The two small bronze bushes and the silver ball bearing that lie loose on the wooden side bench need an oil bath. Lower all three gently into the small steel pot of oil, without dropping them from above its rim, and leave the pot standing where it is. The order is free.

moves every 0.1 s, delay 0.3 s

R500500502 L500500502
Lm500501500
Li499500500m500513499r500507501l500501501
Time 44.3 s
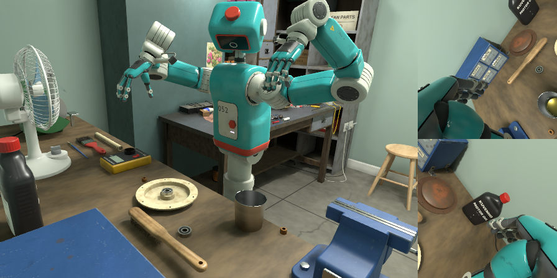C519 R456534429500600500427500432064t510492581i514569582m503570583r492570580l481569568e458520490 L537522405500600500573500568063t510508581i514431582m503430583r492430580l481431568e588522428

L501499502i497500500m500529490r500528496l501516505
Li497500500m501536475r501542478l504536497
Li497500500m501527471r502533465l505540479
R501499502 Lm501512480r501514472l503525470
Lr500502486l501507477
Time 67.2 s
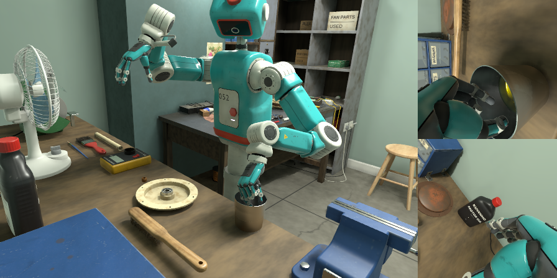C519 R457524429500600500427500432064t510492581i514569582m503570583r492570580l481569568e461520484 L529585399537589475584479550009t510483582i510456583m504472548r494473543l486474539e578562436

L460499532505509504500e464514498
L459502533506510505500e464513501
L460503532506511505500e465511504
L459503532506511505500
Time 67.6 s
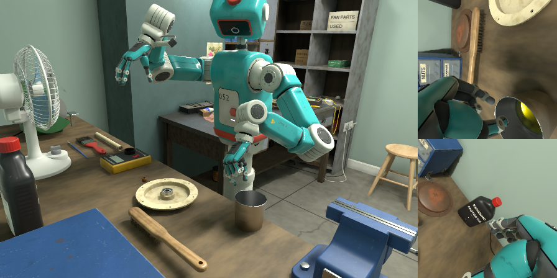C519 R456524429500600500427500432064t510492581i514569582m503570583r492570580l481569568e461520484 L516578408531592477589480541010t510483582i510456583m504471549r494473543l486474539e566565432

L459503532507512505500
L459502532507512505500
L460502532507512506500
L460503532507512506500
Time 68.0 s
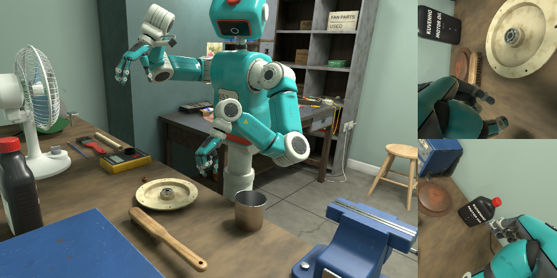C519 R456524429500600500427500432064t510492581i514569582m503570583r492570580l481569568e461520484 L498580421521596481596484525010t510483582i510456583m504471549r494473543l486474539e551569434

L459503531507511505500
L459502531506511505500e469495509
L459503532506511505500e472489502
L460505532506510505500e473485497
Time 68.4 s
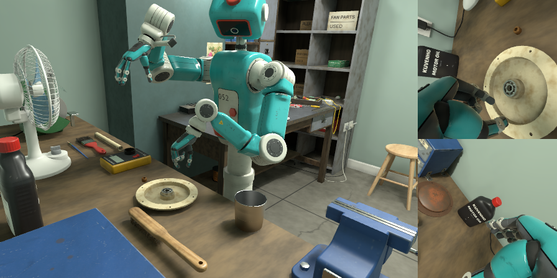C519 R456524429500600500427500432064t510492581i514569582m503570583r492570580l481569568e461520484 L480581434511599488599489506010t510483582i510456583m504471549r494473543l486474539e538570439

L462508530505508504500e473486502
L469517524504507504500e479493509
L478526517504506503500
L488527510
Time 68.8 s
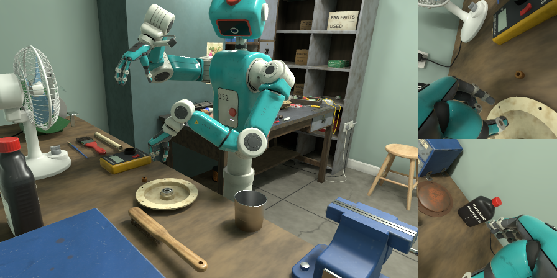C519 R456524429500600500427500432064t510492581i514569582m503570583r492570580l481569568e461520484 L462583447504600496599496490010t510483582i510456583m504471549r494473543l486474539e526565440

L496522504501501501500
L501513501
hold
hold
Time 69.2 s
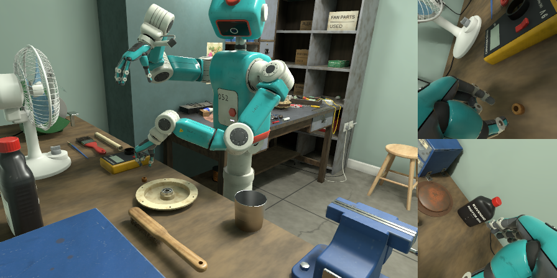C519 R456524429500600500427500432064t510492581i514569582m503570583r492570580l481569568e461520484 L453593453500600500599500483010t510483582i510456583m504471549r494473543l486474539e523566444

hold
L501499501
hold
hold
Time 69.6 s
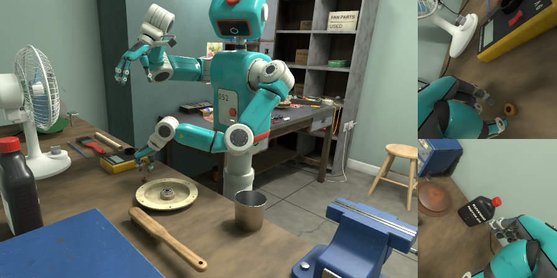C519 R456524429500600500427500432064t510492581i514569582m503570583r492570580l481569568e461520484 L453596453500600500599500483010t510483582i510456583m504471549r494473543l486474539e523566444

L502499500
hold
hold
hold
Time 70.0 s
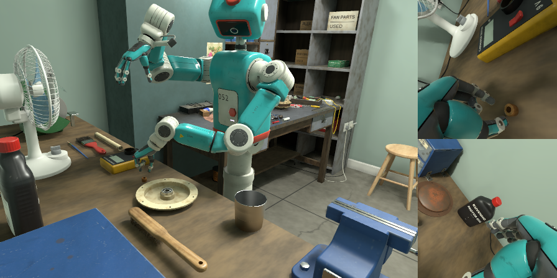C519 R456524429500600500427500432064t510492581i514569582m503570583r492570580l481569568e461520484 L453596453500600500599500483010t510483582i510456583m504471549r494473543l486474539e523566444

L500506502t500505500i500495500
L499512502
L500514502
L501513501
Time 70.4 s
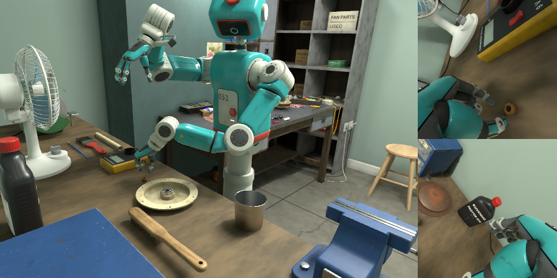C519 R456524429500600500427500432064t510492581i514569582m503570583r492570580l481569568e461520484 L453597453500600500599500483011t510484582i510455583m504471549r494473543l486474539e523566444

L501510501
L501506501
hold
hold
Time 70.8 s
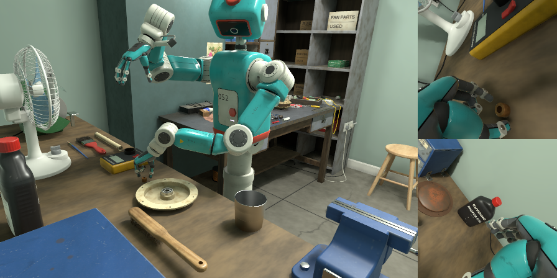C519 R456524429500600500427500432064t510492581i514569582m503570583r492570580l481569568e461520484 L452602454500600500599500483017t510488582i510451583m504471549r494473543l486474539e523567446

hold
Lt500494500i500505500
hold
Lt500494500i500505500
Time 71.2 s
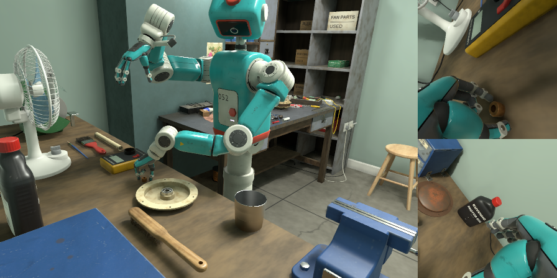C519 R456524429500600500427500432064t510492581i514569582m503570583r492570580l481569568e461520484 L452603454500600500599500483017t510488582i510451583m504471549r494473543l486474539e523567446

Lt500495500i500505500
Lt500495500i500505500
Lt500495500i500505500
L501500501500501500500t500495499i500504499
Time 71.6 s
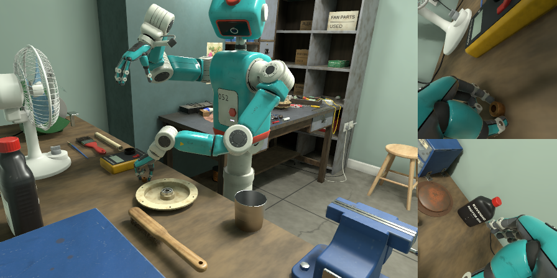C519 R456524429500600500427500432064t510492581i514569582m503570583r492570580l481569568e461520484 L452603454500600500599500483008t510482582i510456583m504471549r494473543l486474539e523567446

Lt501490496i501509496m500500498r500500499l500500499
Lr500500498l501500498
Lt501488496i502511497m500500498
Lm500500498r500500498
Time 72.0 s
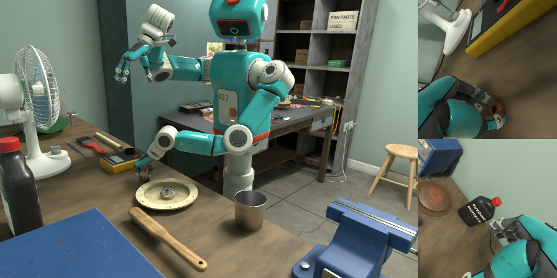C519 R456524429500600500427500432064t510492581i514569582m503570583r492570580l481569568e461520484 L452603454500600500598500482006t510480583i510458583m504471549r494473543l486474539e523567446

Lm500500498r500500498l500500498
Lm500500498
L502495500
L502486500
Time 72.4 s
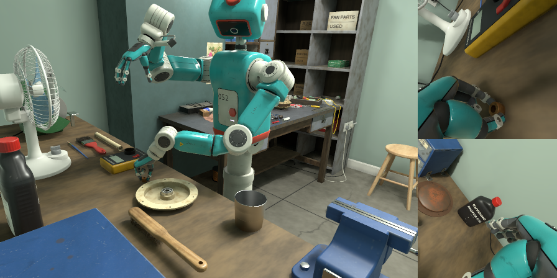C519 R456524429500600500427500432064t510492581i514569582m503570583r492570580l481569568e461520484 L452603454500600500598500482004t510479582i510458583m504471546r494473540l486474537e523567446

L503474499m500500498r500499499l500499499
L505463498500499501500
L514460492499497501500
L525465482497494501500
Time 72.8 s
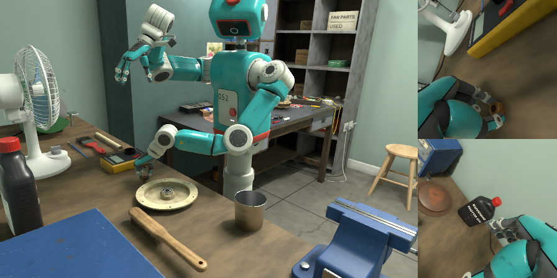C519 R456524429500600500427500432064t510492581i514569582m503570583r492570580l481569568e461520484 L452599453500600500598500482004t510479582i511458583m504471545r494473540l486474536e523566445

L535476475495492501500e526499476
L540487471494490502500
L543495469494489502500
L543497469494487502500
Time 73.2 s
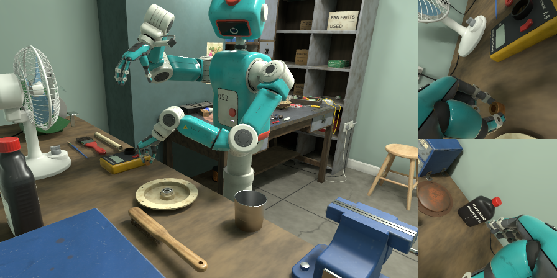C519 R456524429500600500427500432064t510492581i514569582m503570583r492570580l481569568e461520484 L460584448498600497599501488004t510479582i511458583m504471543r494472539l486473535e530566437

L542497470493486502500
L542497470492486503500
L542498470492486503500
L542498470492486503500
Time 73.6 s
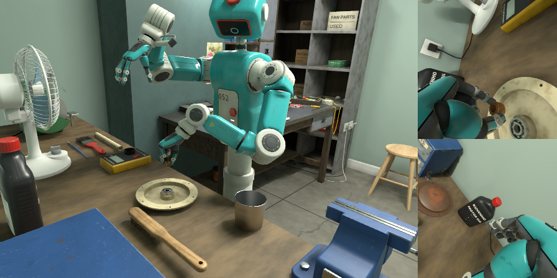C519 R456524429500600500427500432064t510492581i514569582m503570583r492570580l481569568e461520484 L480582433497599486600505508004t510479582i511458583m504471543r494472539l486473535e548566431

L541497470492485502500
L541497470493485502500t501490497r499499499
L542498470493486502500
L542498469493487502500
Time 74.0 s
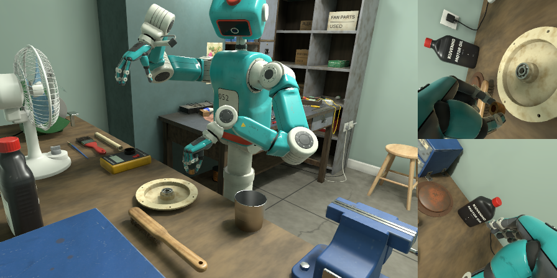C519 R457524429500600500427500432064t510492581i514569582m503570583r492570580l481569568e461520484 L498581419496597474595511528004t510479582i511458583m504471543r494472539l486473535e568562429

L542498470494489502500
L540499473495491502500
L534500478496493501500
L528503484497494501500
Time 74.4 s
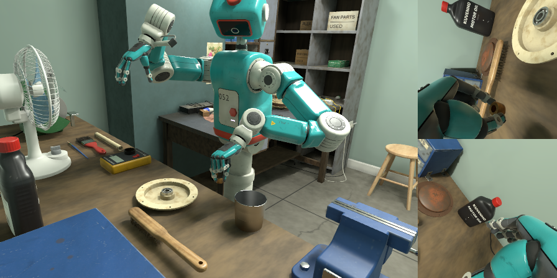C519 R457524429500600500427500432064t510492581i514569582m503570583r492570580l481569568e461520484 L514580407499594466589517543004t510479582i511458583m504471543r493472538l486473535e586547430

L519503491
L509501497
L503500501499499499500
hold
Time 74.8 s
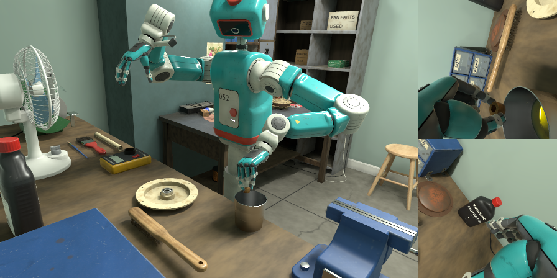C519 R456524429500600500427500432064t510492581i514569582m503570583r492570580l481569568e461520484 L527581398500592461584521550004t510479582i511458583m504471543r493472538l486473535e593544436

L500499502
hold
hold
hold
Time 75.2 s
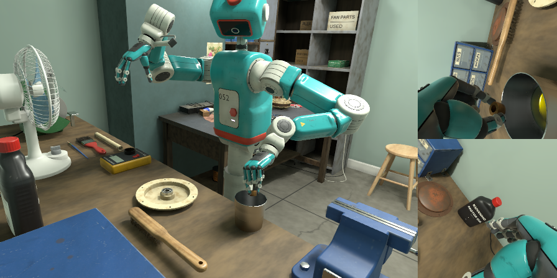C519 R456524429500600500427500432064t510492581i514569582m503570583r492570580l481569568e461520484 L528581398501592460584521551004t510479582i511458583m504471543r493472538l486473535e594544436

hold
hold
hold
L500506502
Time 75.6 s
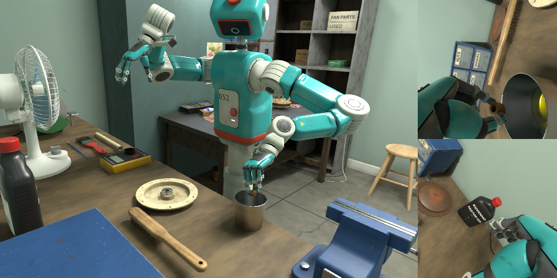C519 R457524429500600500427500432064t510492581i514569582m503570583r492570580l481569568e461520484 L528581398501592460584521551004t510479582i511458583m504471543r493472538l486473535e593544436

L500513501t502490497i501512496
L501516500500501500500
L501517500
L501516500
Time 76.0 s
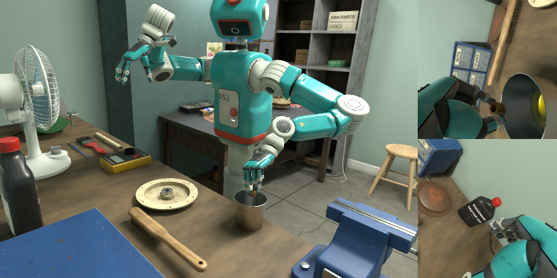C519 R456524429500600500427500432064t510492581i514569582m503570583r492570580l481569568e461520484 L528584398501592460584521551004t510479582i510458583m504471543r493472538l486473535e593545436

L500513500
L500509500
L501506501
L501503502
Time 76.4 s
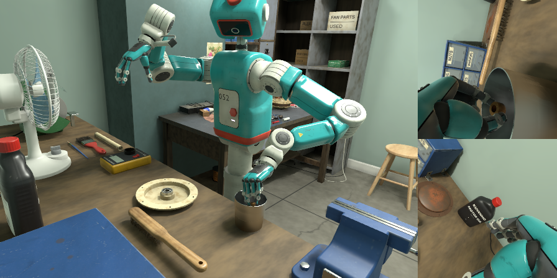C519 R456524429500600500427500432064t510492581i514569582m503570583r492570580l481569568e461520484 L528590397501592460584521550005t511479582i510458583m504471543r493472538l486473535e592549437

hold
Lt499490497i502512496
hold
L500499501t499492498i501509497
